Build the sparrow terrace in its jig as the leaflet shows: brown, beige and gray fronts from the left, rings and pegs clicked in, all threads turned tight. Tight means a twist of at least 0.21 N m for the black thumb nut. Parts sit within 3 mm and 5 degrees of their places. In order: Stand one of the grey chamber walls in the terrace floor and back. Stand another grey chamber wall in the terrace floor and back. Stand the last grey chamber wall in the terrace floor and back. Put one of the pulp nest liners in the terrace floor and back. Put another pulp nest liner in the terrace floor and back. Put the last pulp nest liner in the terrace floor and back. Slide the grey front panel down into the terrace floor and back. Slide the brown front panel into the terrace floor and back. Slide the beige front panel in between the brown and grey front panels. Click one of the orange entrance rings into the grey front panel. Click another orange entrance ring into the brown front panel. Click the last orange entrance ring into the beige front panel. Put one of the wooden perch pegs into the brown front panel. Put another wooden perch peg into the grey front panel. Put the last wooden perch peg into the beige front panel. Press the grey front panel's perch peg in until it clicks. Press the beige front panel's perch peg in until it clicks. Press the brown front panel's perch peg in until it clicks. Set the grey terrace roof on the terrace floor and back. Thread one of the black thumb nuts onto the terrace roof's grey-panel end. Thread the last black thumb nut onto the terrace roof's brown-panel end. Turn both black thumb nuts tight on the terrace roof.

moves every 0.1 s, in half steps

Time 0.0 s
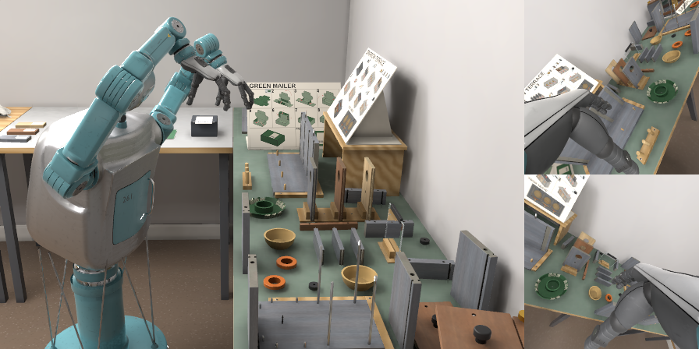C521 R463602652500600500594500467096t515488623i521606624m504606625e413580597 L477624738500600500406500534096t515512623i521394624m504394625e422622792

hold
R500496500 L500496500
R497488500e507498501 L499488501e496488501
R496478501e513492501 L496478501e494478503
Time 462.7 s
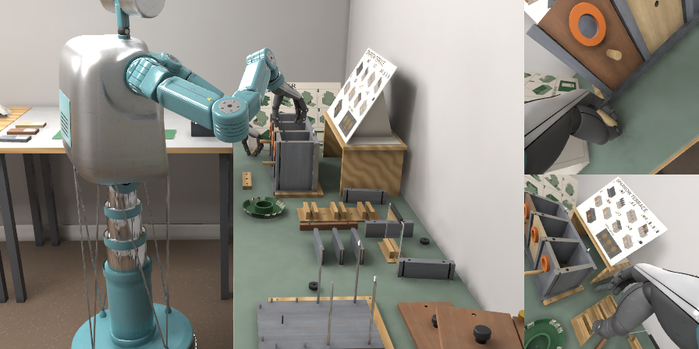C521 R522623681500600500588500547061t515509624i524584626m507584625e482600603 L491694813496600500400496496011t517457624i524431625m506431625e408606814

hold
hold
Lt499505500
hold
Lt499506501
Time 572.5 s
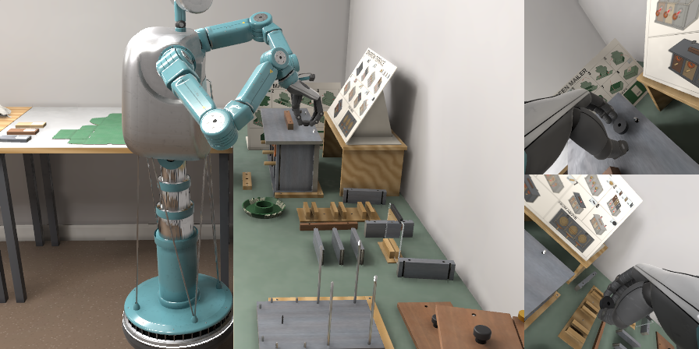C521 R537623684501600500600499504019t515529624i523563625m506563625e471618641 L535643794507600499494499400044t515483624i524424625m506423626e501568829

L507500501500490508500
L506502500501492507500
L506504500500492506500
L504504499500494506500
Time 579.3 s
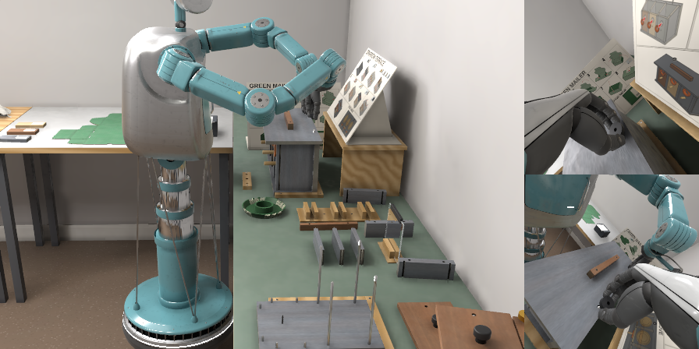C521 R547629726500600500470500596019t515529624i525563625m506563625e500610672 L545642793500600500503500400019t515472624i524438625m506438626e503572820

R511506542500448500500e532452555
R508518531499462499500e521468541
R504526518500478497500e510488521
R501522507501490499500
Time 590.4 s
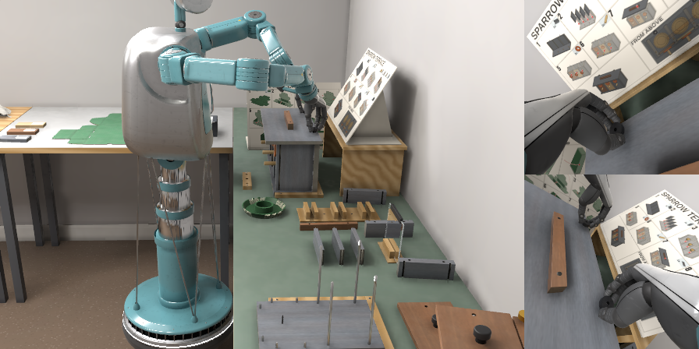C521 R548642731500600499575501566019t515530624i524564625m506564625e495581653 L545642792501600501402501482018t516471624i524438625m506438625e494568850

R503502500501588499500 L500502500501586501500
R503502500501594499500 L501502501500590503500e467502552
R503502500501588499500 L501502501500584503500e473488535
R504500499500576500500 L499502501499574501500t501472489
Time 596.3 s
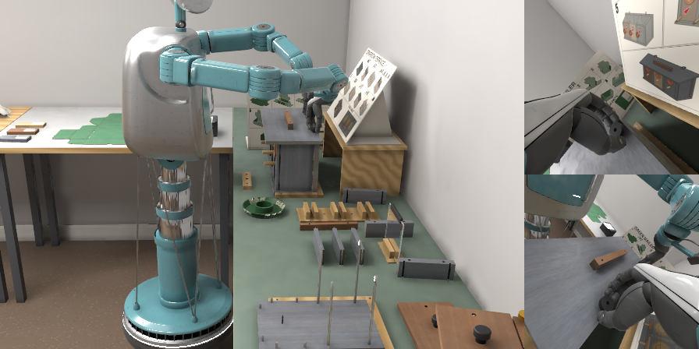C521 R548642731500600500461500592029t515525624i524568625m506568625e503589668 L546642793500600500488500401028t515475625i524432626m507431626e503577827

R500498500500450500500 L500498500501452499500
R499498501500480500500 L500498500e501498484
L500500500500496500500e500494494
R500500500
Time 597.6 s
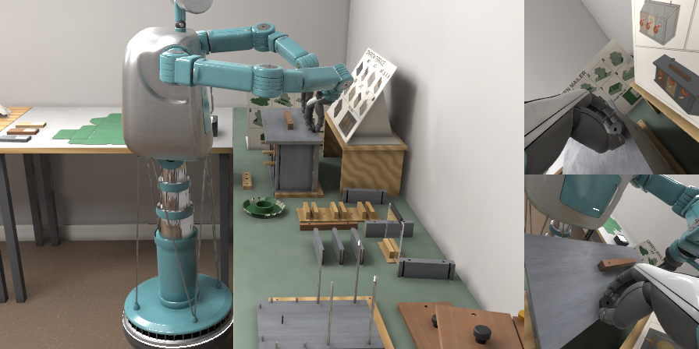C521 R548642731500600500448500585019t516530624i524565625m506564625e506590675 L546642792500600501503501400019t515471625i524437625m506436625e503577822

Rt502527490i498486495m499485494 Lt504469487i498515495m500515493
R500502500t501522492i499488496m499488495 L500502503i498515495
R500502500499510499500t501519494i499490497m499490496 L500502503500510500500
R500502500499534499500 L501502501500536500500
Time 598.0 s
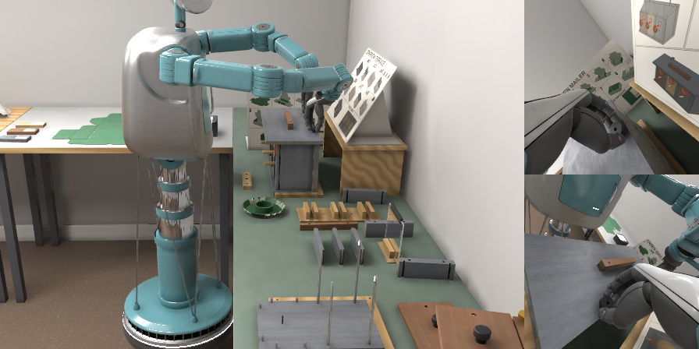C521 R548642731500600500449500586019t516530624i524564625m506563625e505590674 L545642792500600501502501400019t515470624i525437625m507436625e503577822

R500502500500564500500t502520493m500490496 L501502501500564500500
R501502499500592500500t502523492i498489497m500488496 L501502501500590500500
R501502499500602500500t503526490i498487496m500487495e459474419 L501502501500602500500e482468572
R500502500501596499500t503527489m500486494e468454442 L501502501500598500500
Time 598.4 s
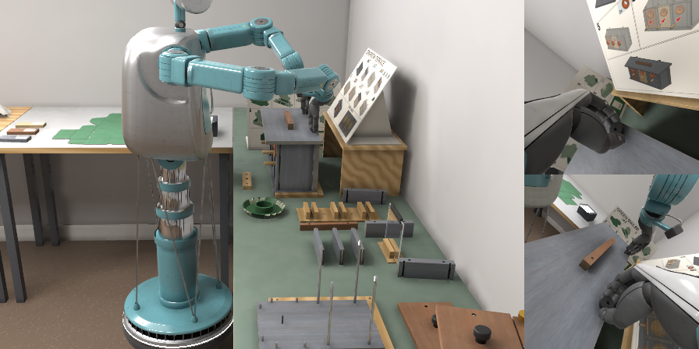C521 R548642731500600499506501600019t515530624i525564625m506564625e499587659 L545642792501600500445501416019t516470624i524437625m507436625e501572833

R503502500501586499500 L501502501501588501500
R503502500500580500500i497487496 L501502501501582501500
R501502501501578501500 L501502501499576501500
R501502501501576501500e499460504 L501502501499574501500e470494564
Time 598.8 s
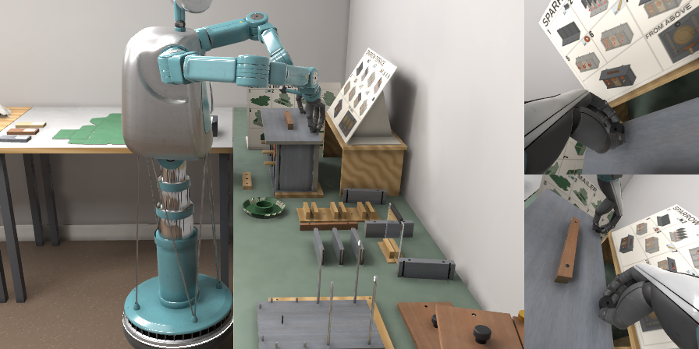C521 R548642731500600499561501579019t515530624i525564625m506563625e495578654 L545642793500600501407501462019t516470624i524437625m507436625e496569847

R500502500500578500500 L503502500500576500500
R503502500500584500500 L503502500500584500500
R503502500501590499500 L501502501500588500500e467502552
R503500500500584497500 L501502501500582500500e473490535
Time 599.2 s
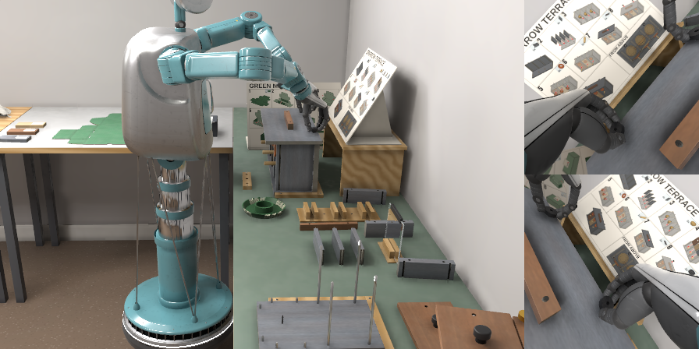C521 R548642731500600500595500532019t514530624i524564625m506563625e497575658 L545642793501600501402500521019t516470624i524437625m507436625e489569859

R503500500499576499500e527494550 L501502501500574503500
R503500500500572500500 L500502500500570503500
R504500499500570500500 L501502499500568500500t501470488
R504500499500568500500 L501502499500566500500e500542514
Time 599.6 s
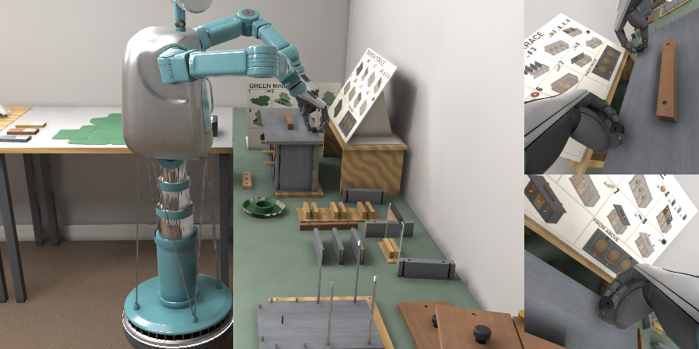C521 R548642731500600500598500480019t514530624i524563625m506563625e502574668 L545642793500600501425500566019t516470624i524437625m507436625e487567862

R504500499500566500500e523500559 L501502499500566500500e503570514
R504500499500570500500t505528489 L503502500500570500500e507582507
R504500499500582500500 L501502499500582500500e520592486
R504500499499594501500 L501502499500594500500
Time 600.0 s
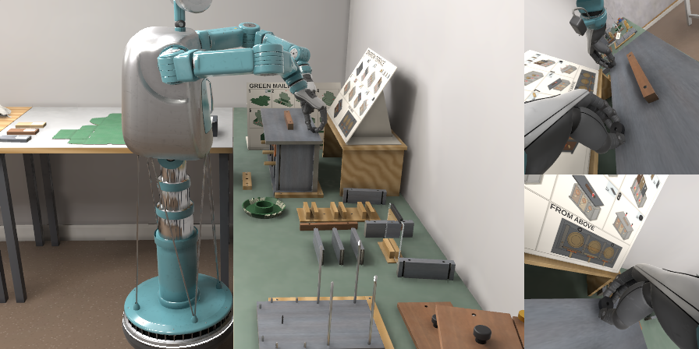C521 R548642731500600500580500440019t514529624i524563625m506563625e507575681 L545642793500600501460500592019t516470624i525437625m507437625e488583863

R504500499499604501500e513506583 L501502499501604501500
R503500497500610500500 L501502499501610501500
R501500499500600500500e503504574 L501502499500602500500
R501500499500580500500e500498559 L501500499500582500500
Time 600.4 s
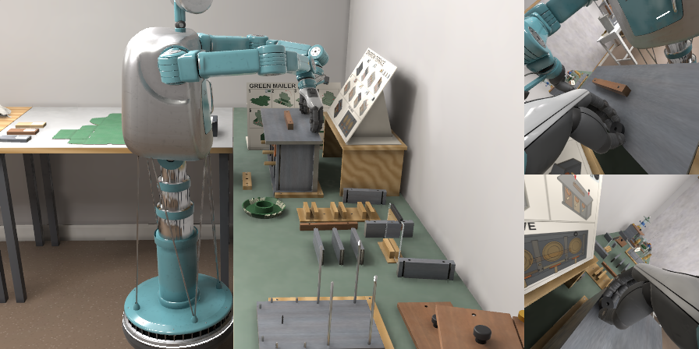C521 R548642731500600500519500402019t515529624i524563625m506563625e509578697 L546642793500600500532500595019t516470624i525437625m507437625e497590848

R501500499500550500500 L499500499503550500500
L499500499503522500500
hold
hold
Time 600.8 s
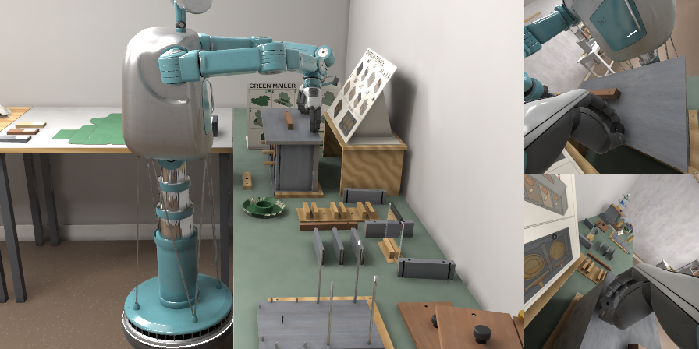C521 R548642732500600499489499401019t515529624i524563625m506563625e509578702 L545642793501600500559500580019t516470624i525437625m507437625e500590841

Rt505525491i498489496m499489495 Lt500473490i497513496m499512495
Rt502511497i499496498m500495498 Lt500489497i499505498m499505498
R503498497t500499500i500501500m501500500 L501500499t500501500i500499500m500499500
Rt500499500i500501500m501501500 Lt500501500
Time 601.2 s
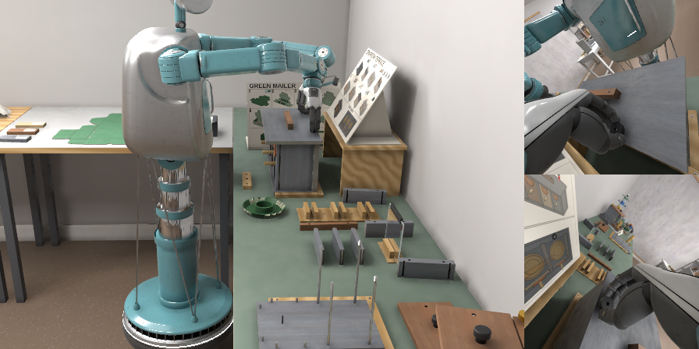C521 R548642731500600499489499401021t515528624i524564625m506564625e509578702 L545642793500600500559500580021t516472625i524436625m507436625e500590840

Rt500499500i500502500m500502500 Lt500501500i500498500m501498500
Rt500499500i500503500m500502500 L500500500t500501500i500498500m500498500
Rt501499499m500503499 Lt500503500i500496500m500496500
Rt501499499 Lt500503499
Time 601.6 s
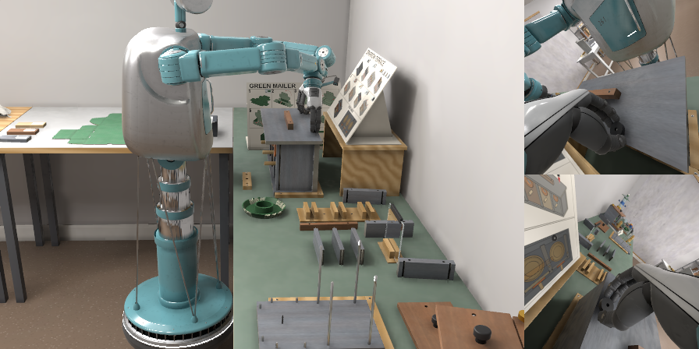C521 R548642731500600499489499401026t514525624i524566625m507566625e509578702 L546642793500600500560500580026t516474625i525433625m507433625e500590840

Rm500501500 Li500499500m500499500
R499500501500502500500 Lt499501500
Lt499499500i499500500
Rm500501500
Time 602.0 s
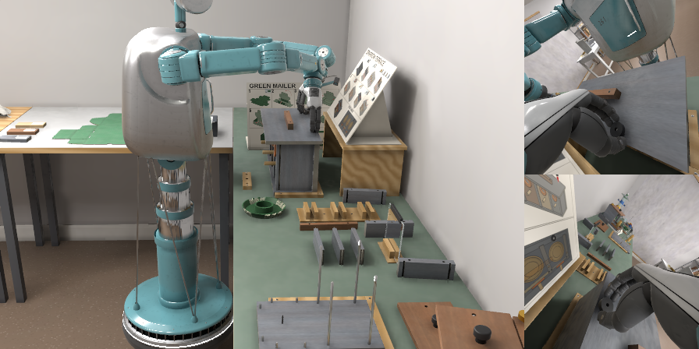C521 R548642731500600500488500401027t515525623i524567625m507567625e509578702 L546642793500600500560500580029t515476624i524432625m507432625e500590840

R500500500500498500500t500500501i500501500 L500500500500498500500m499500500
R500500500500476500500 L500500500500478500500
R500500500500450500500e497474472 L500500500500450500500
R500500500500422500500t500501500 L499500501500420500500
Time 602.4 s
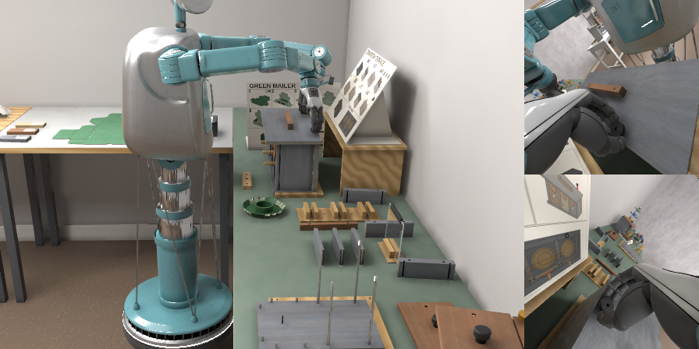C521 R549642731500600500513500401029t515525624i524568625m507568625e508576699 L546642793501600501538499592028t515475624i524432625m506432625e498590846

R500500500500400500500 L499500501500400500500
R500500500500396503500 L500500500499396499500
R499498499500400503500e485470428 L501498499499400499500e456464566
R499500499500408500500 L499498499499408499500
